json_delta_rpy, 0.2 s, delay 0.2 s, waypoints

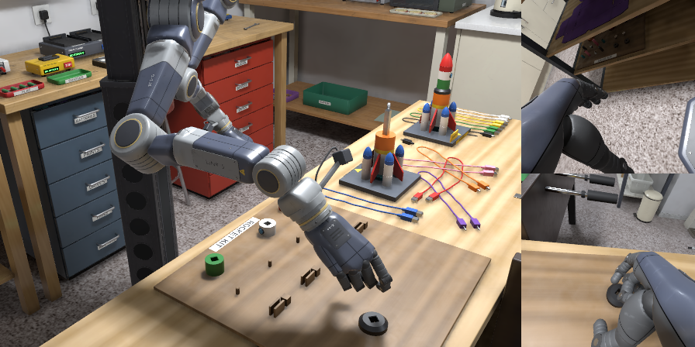R 489 -582 871, 33 29 -90, 64 -76 -1, 35, tips 15 12 112, 15 81 113, 6 44 74, -10 40 66, -21 39 60. L 124 254 650, 0 0 -100, -100 0 0, 96, tips 15 12 123, 21 -106 124, 4 -106 125, -13 -107 122, -28 -104 102. Base. Camera 417 -1309 1428, -13 88 -45, 99 14 -1

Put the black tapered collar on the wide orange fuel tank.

{"right": {"position": {"x": 4.7, "y": -34.9, "z": -28.9}, "rotation": {"roll": -0.4, "pitch": 0.0, "yaw": -1.3}, "thumb": {"thumb_x": 0.0, "thumb_y": -0.1, "thumb_z": 0.0}, "middle": {"middle_x": 0.0, "middle_y": 0.0, "middle_z": 0.7}, "ring": {"ring_x": -0.1, "ring_y": 0.0, "ring_z": -0.1}, "little": {"little_x": -0.2, "little_y": -0.5, "little_z": 0.0}}, "left": {"position": {"x": 0.6, "y": 0.1, "z": 0.2}, "rotation": {"roll": -0.2, "pitch": 0.1, "yaw": 0.3}}, "base": {"forward": -0.1, "left": 0.0, "turn_left": 0.0}}
